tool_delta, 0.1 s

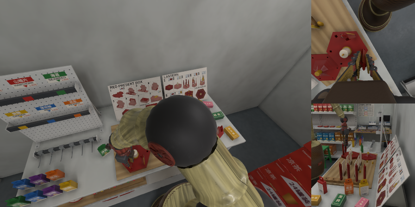R -152 803 260, 0 100 0, -21 0 -98, 15. Camera 945, 0 75 66, 100 0 0

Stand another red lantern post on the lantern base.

R501500506500500500492
